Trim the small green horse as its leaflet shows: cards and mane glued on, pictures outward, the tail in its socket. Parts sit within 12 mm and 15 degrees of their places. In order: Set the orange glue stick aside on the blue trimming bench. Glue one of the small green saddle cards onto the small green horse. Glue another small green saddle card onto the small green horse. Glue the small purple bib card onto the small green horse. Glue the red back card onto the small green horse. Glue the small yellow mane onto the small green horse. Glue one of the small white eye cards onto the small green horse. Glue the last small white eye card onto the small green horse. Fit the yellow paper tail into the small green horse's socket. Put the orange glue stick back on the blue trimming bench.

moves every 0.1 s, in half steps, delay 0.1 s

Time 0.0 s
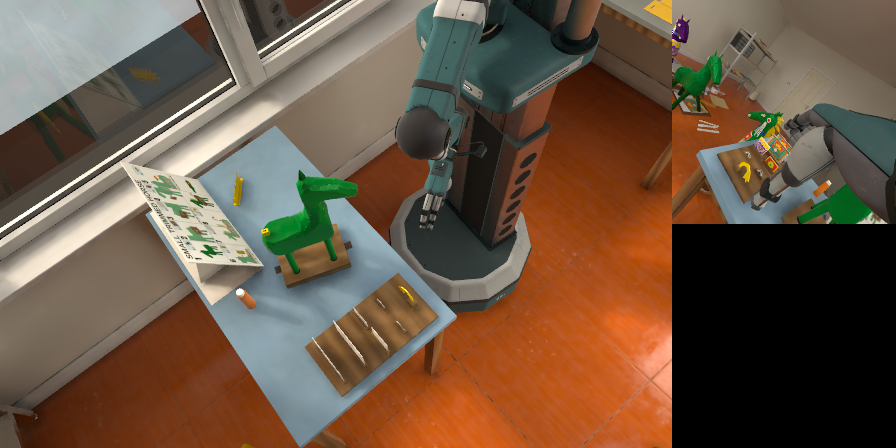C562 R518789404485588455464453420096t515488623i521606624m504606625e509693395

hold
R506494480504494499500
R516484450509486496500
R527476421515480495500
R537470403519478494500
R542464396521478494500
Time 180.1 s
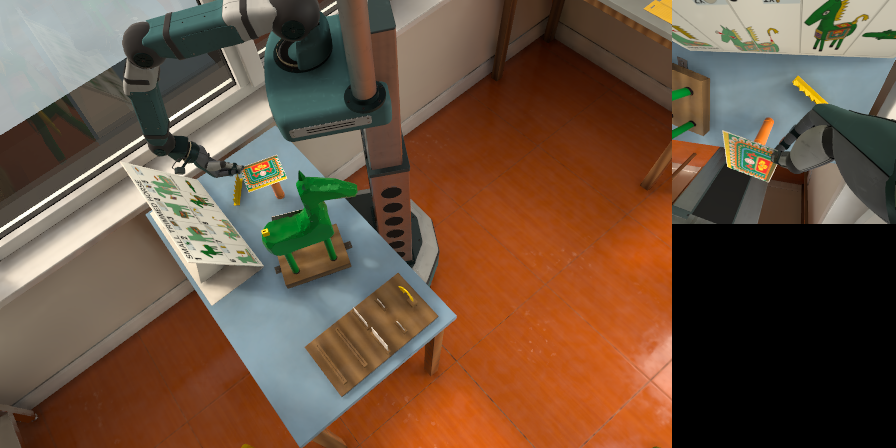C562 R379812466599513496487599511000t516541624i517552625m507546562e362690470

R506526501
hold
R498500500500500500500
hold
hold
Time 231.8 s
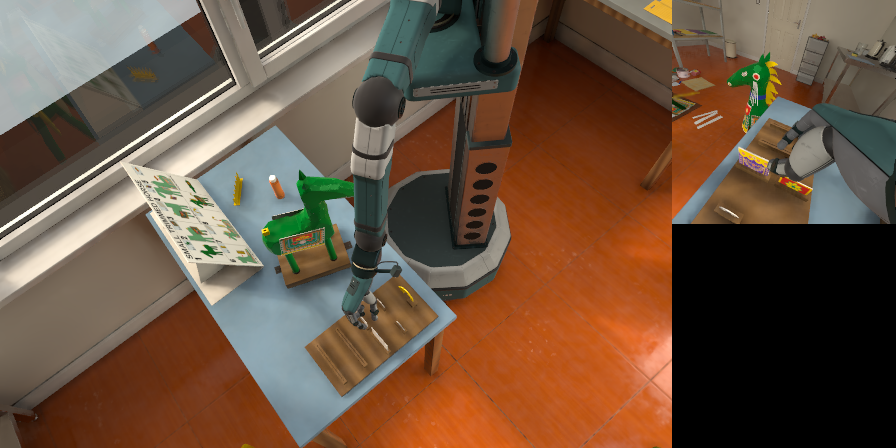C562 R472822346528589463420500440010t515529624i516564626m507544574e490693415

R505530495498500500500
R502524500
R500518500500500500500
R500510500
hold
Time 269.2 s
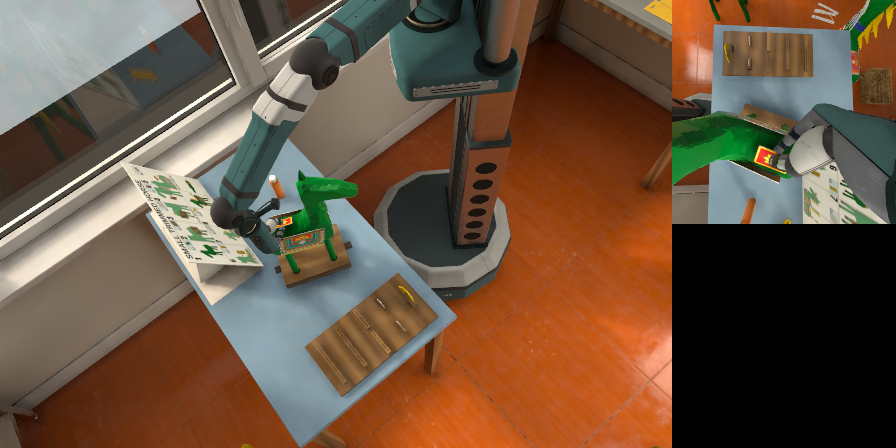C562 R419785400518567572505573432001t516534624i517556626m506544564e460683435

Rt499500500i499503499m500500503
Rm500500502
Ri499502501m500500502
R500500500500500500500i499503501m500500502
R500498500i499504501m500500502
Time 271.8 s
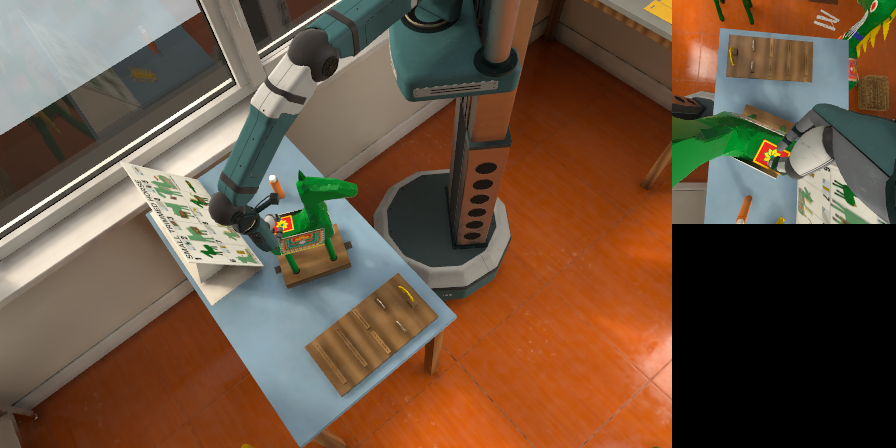C562 R420780399514568572508572431005t515533624i515561626m507544574e460677434

R494514540494486501500
R499518523496492501500
R500520508
R500520502
R500516500
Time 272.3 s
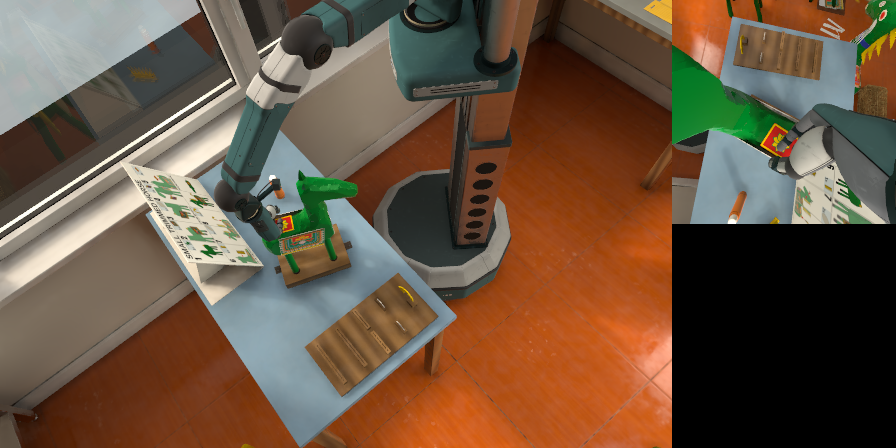C562 R418785407507572570514568428005t515533624i515561626m507544574e458672438

R500512500
R500508500
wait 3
Ri500503500
hold
Ri500504500
Ri499504501
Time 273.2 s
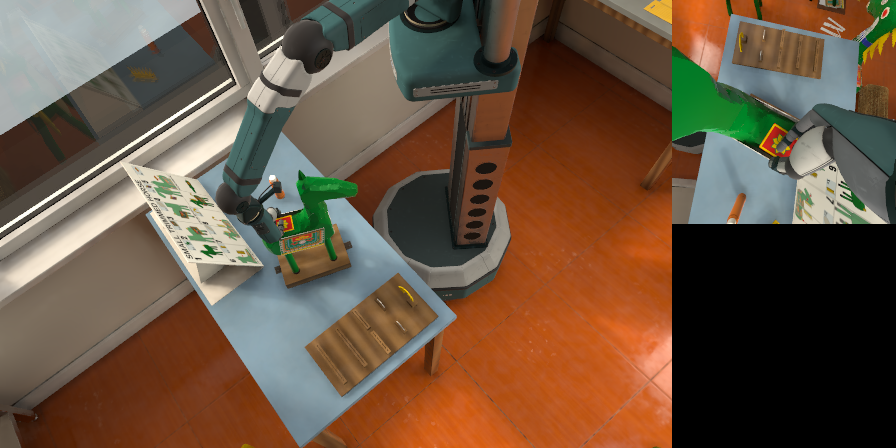C562 R418787407507572570514568428004t515533624i516559625m507544574e458675437

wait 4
Ri499504501
hold
Ri499505502
hold
hold
R500482500t500498500i499509501
R500458500
R500434500t500498500i500503499
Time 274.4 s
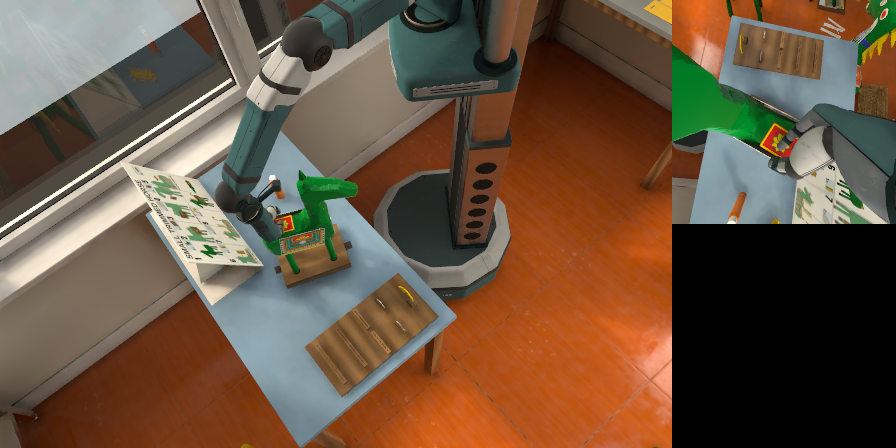C562 R418784407507572570514568428008t515532624i515565627m507544574e458673438

R497426505498502502500i500498499
R482448522496520509500i500496499
R468480541491540516500
R458516555488550521500
R455540560486554521500
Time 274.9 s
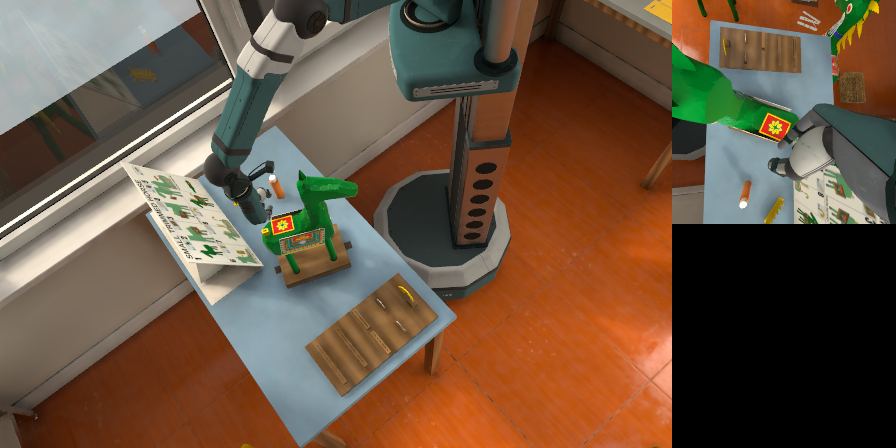C562 R413773413513576564493565424008t515531624i515564625m507544574e458658443

R455550560484556522500
R453550561484556522500
R452548563482556522500
R452548565482556520500
R452550565482556520500
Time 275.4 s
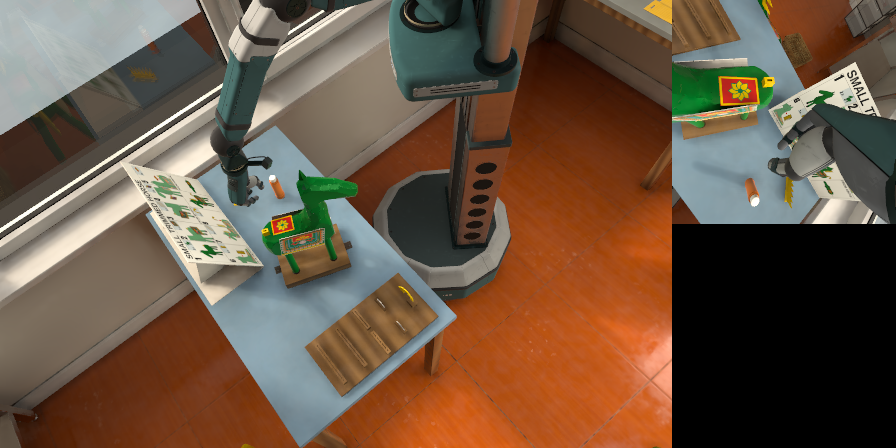C562 R401786429526588541443548433008t515531624i515563625m507544574e451657454

R452550565480556520500
R452548567478556521500
R453548569478556521500
R451548569478554521500
R451550571476554521500
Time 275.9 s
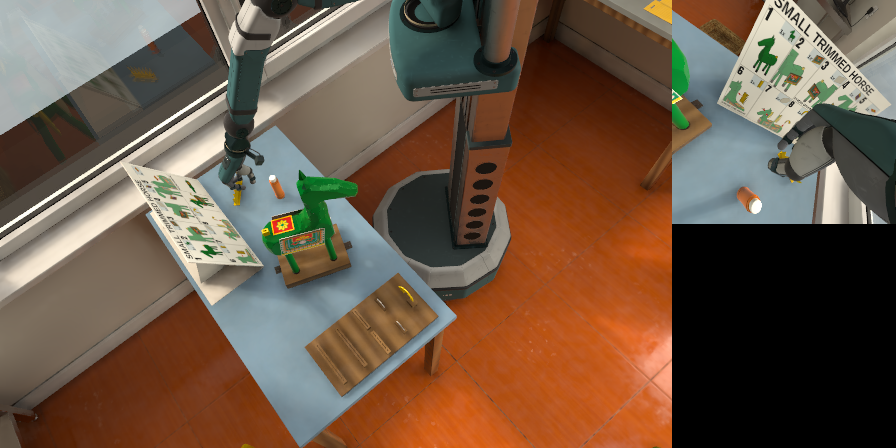C562 R388800446522597509409524467008t515531624i515563625m507544574e443664466

R452550573474554522500
R452548575474552522500
R452548575472552522500
R454548575470550522500
R457552572472546522500
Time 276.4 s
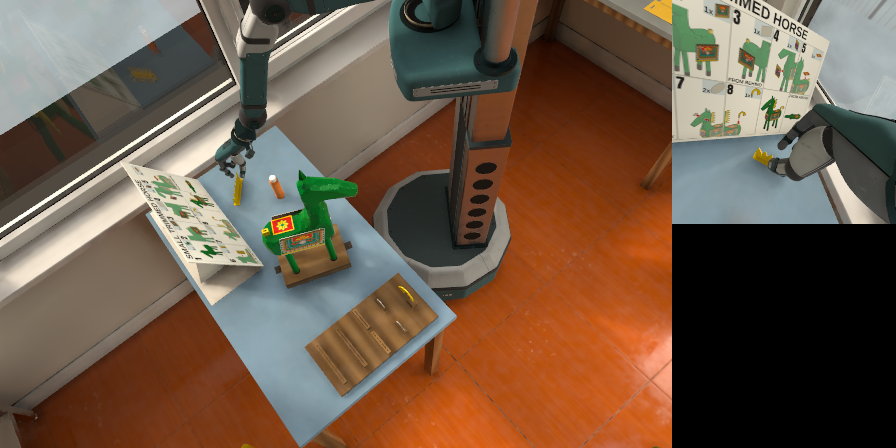C562 R374813464500597478401503513008t515531624i515563625m507544574e437678479

R462558565476538521500
R477562546483526516500
R491558526491514508500
R497536513
hold
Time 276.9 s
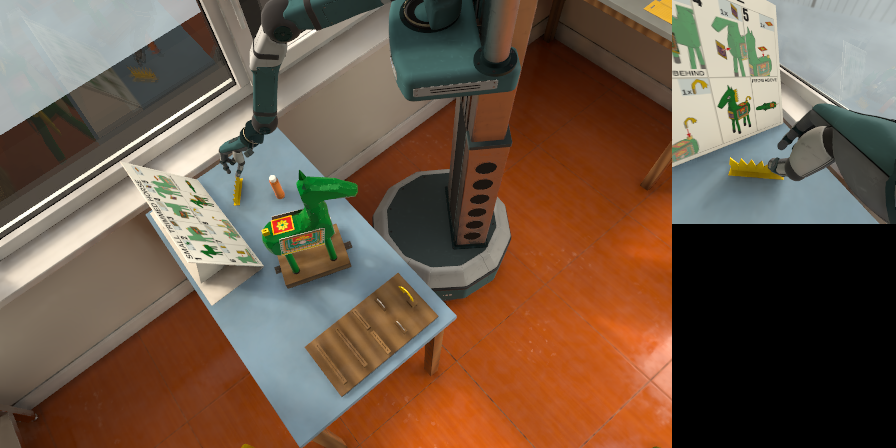C562 R367827475481592465408495538008t515531624i515563625m507544574e437699488

R500502502500500502500
hold
hold
hold
R494522489498500500500
R489544478498498500500
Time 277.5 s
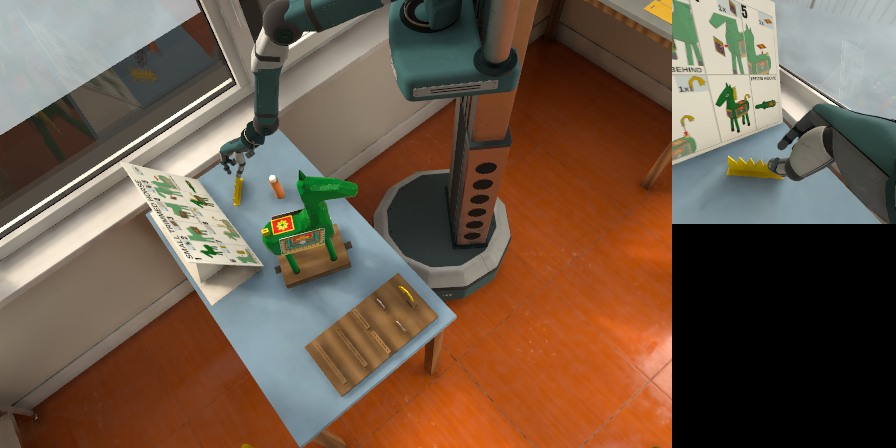C562 R367828475480591465408494538008t515531624i515563625m507544574e438701488

R491550477
R495542485498498500500
R498532492
R500524498500500500500
R500514500
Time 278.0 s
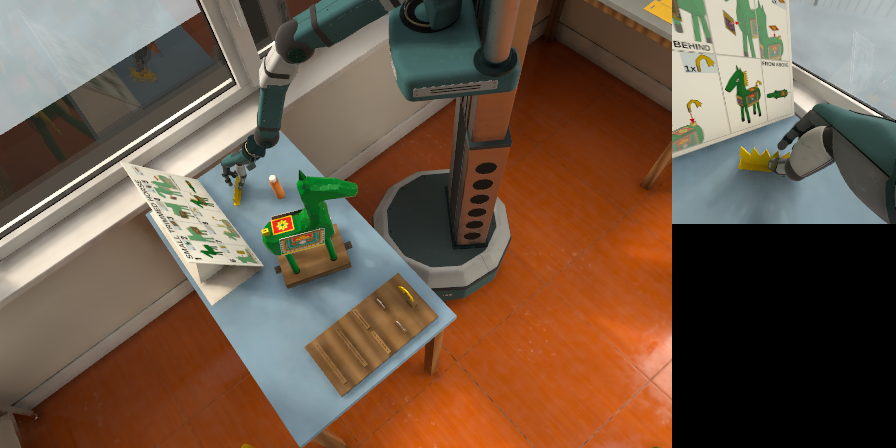C562 R365839470480591463407495537008t515531624i515563625m507544574e442715486

hold
hold
hold
Rt500504500i501495500
hold
Rt500504500i501495500
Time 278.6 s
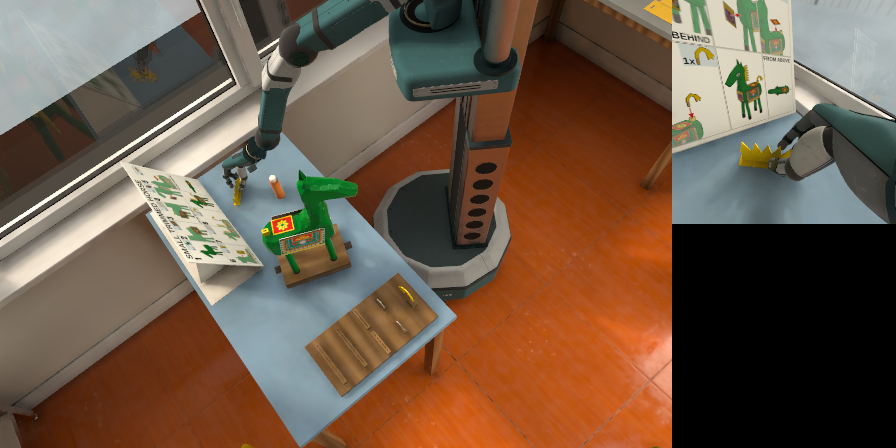C562 R365841470480591463407495537007t515531624i515563625m507544574e443717486

Rt500504500i500495500
Rt500504500i500495500
Rt500504500i500495500
Rt500504500i501495500
Rt500504500
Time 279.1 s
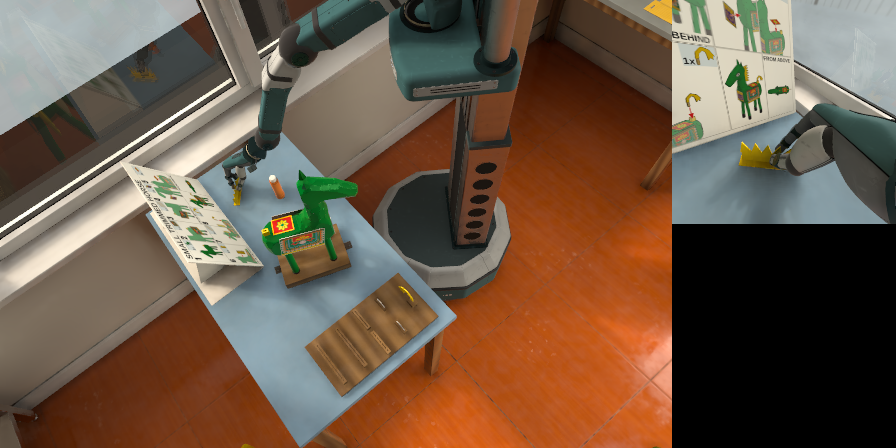C562 R365841470480591463407495537000t515537624i516555626m507544574e443717486

Rt500502500
Rt500504498i500495498m500500499
Rt500508497i501491497m500500497
Rt501510496i502489496
Rm500500497
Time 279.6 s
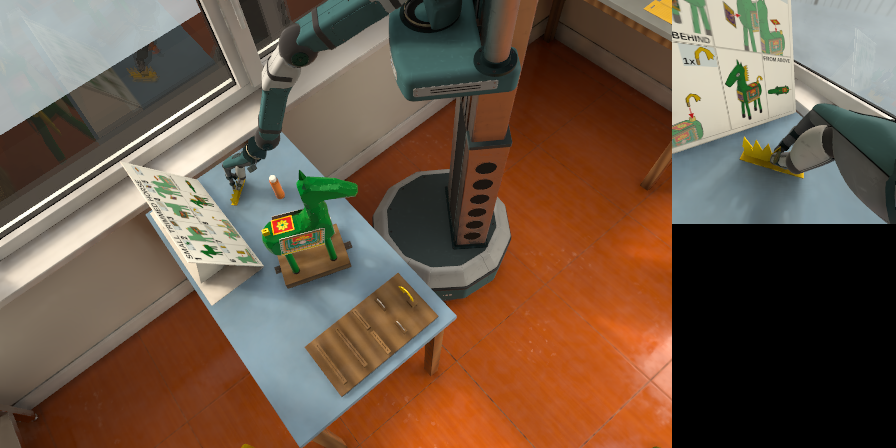C562 R365841470480591463407495537000t515539624i517552626m507544573e443717486

R500492500t501510496m500500497
R498478500t501510497m500500497
R498462500m500500497
R500450500
R513438502m500500497
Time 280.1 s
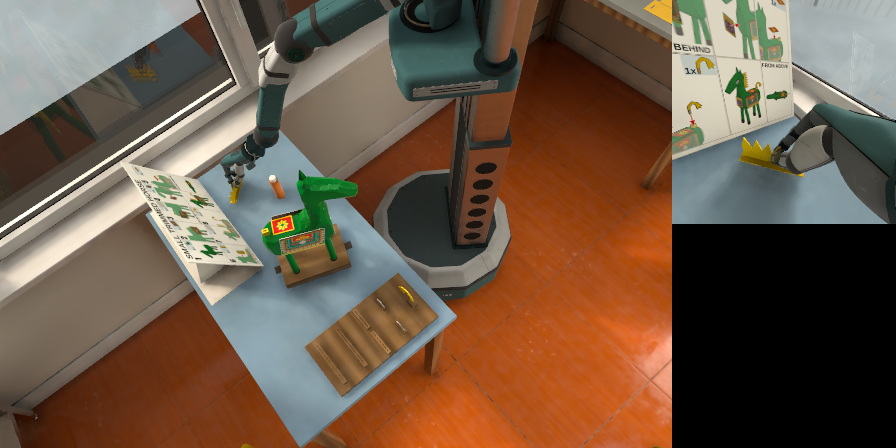C562 R365836471480591463407495537000t515540624i517551626m507544568e441712486

R538430505500500500500
R565428507m500500497
R586432511500500500500
R598436511m500501498
R601440506
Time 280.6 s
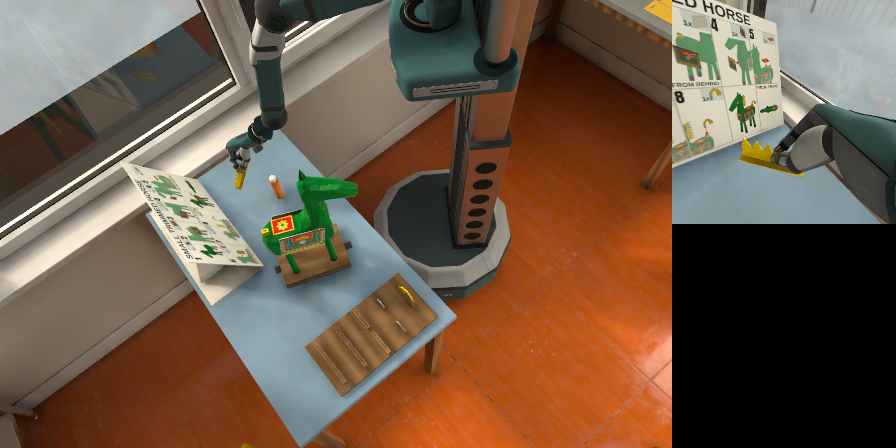C562 R375819472479591463407494537000t515540624i517552626m507544565e436687486

R595450503500498500500
R581464498
R560490496500498498500
R536520495
R518530496
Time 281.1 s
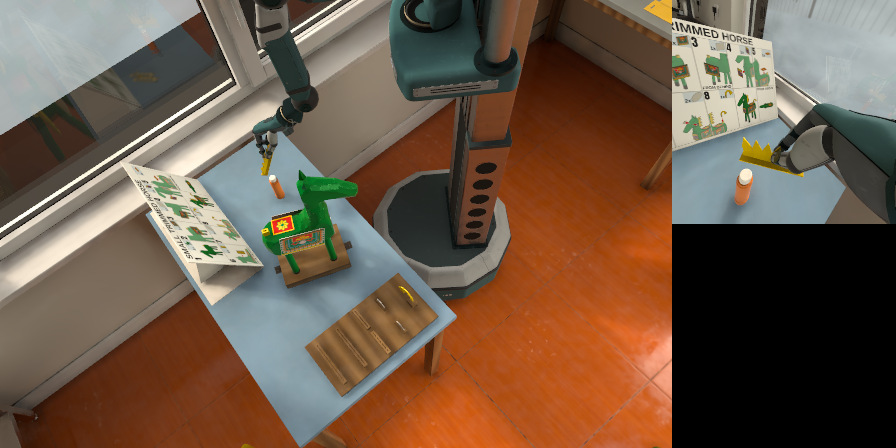C562 R399806474479591463407494537000t515540624i517552626m507545563e437673485

hold
R502504500
R500500500
hold
Rt502510497m500500499
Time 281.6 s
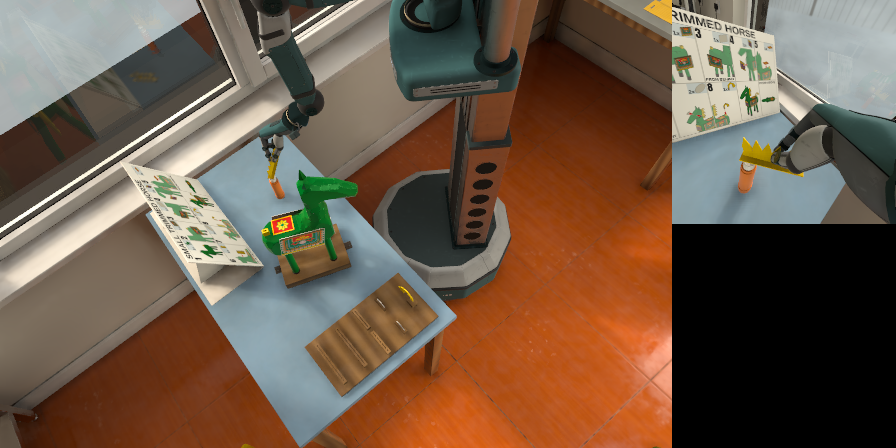C562 R403810473480591463407494536000t515540624i517552626m507545563e437677485

hold
R500502500
R498508500
R498514500
R500514500
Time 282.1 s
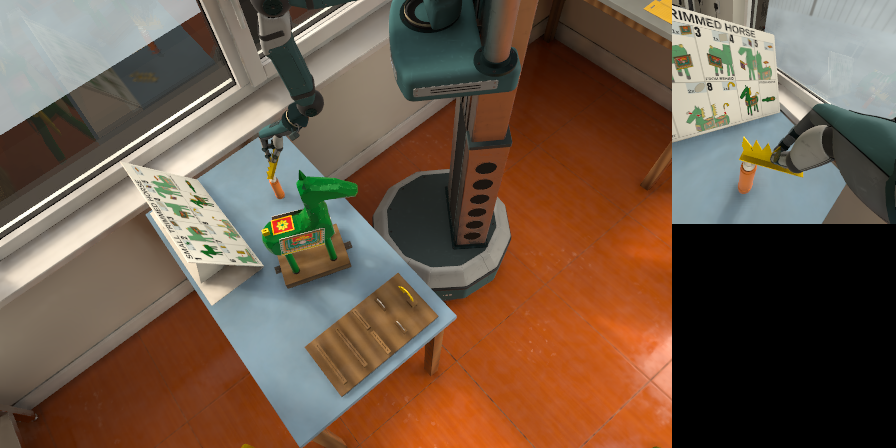C562 R403811473480591463407494536000t516540624i517552626m507545563e437678485

R500510502
R500508502
R500506500
hold
hold
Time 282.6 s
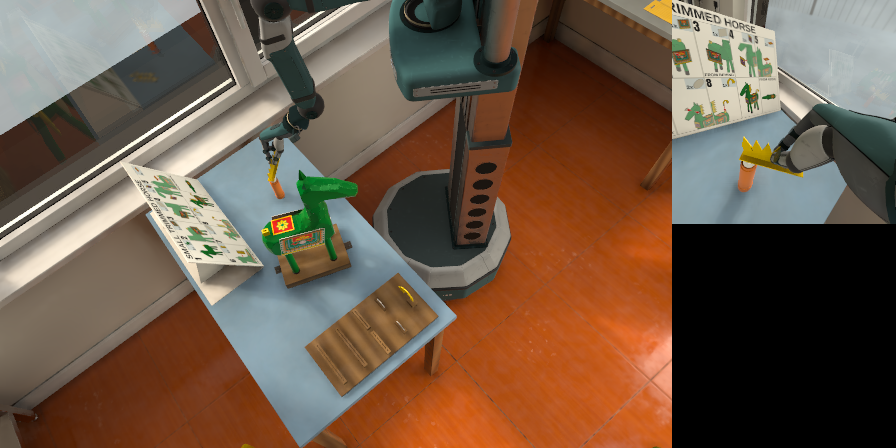C562 R402814473480591463407494536000t516540624i517552626m507545563e436681485

hold
hold
hold
R500502500
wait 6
R499492494502496500500
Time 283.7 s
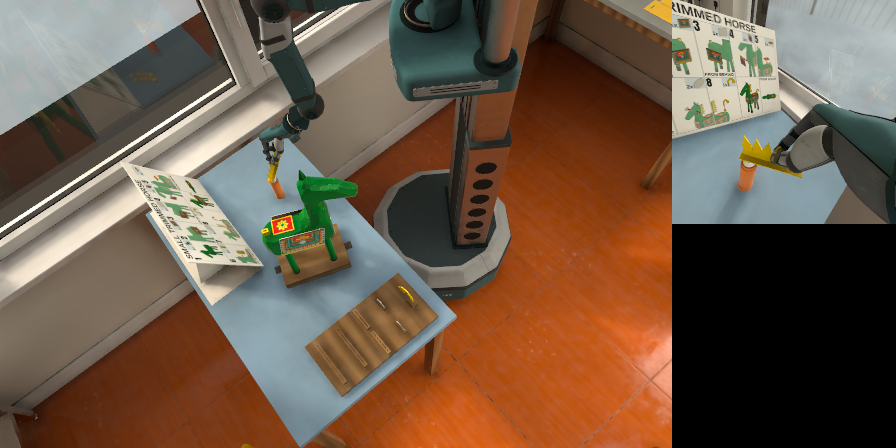C562 R402814473480591463407494536000t516540624i517552626m507545563e436681485

R495486487504494499500
R495496485504494499500
R497508486502496500500
R498508490500498500500
R499502496t503510496
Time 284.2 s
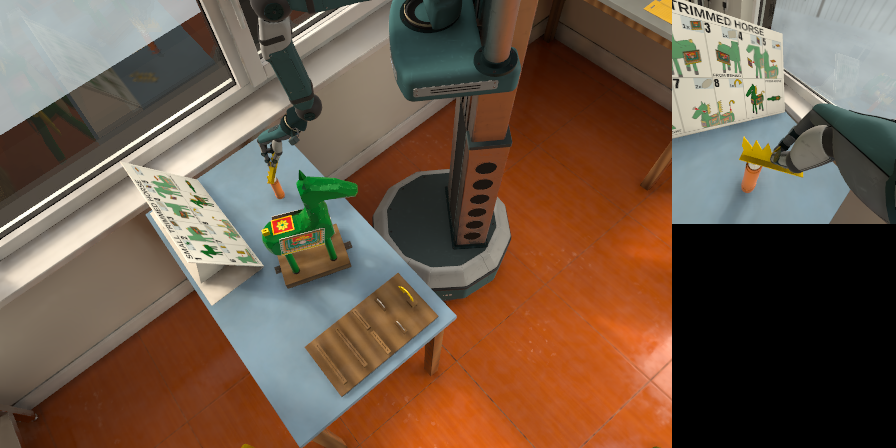C562 R402813471482592464406494532000t516540624i517552626m507545563e437680483

hold
hold
R498494492500498500500
R497488486
R499496484500498500500
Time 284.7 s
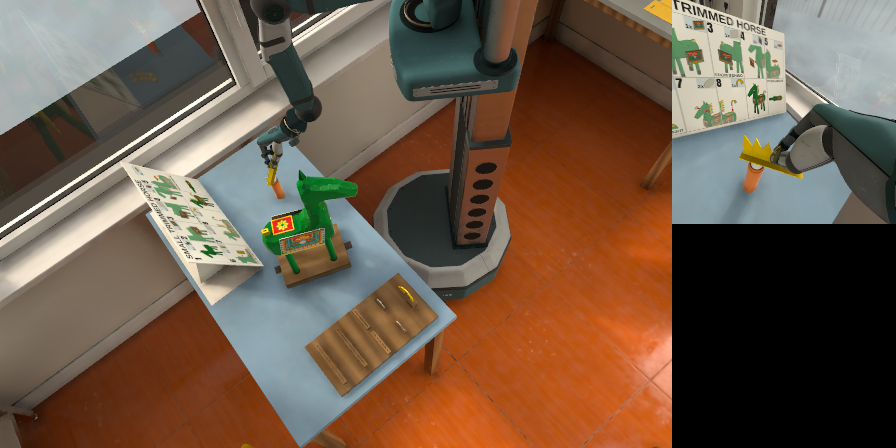C562 R402813469482592464405494531000t517540624i517552626m507545563e437680482

R499508486498498500500
R500510492
hold
hold
R500498498
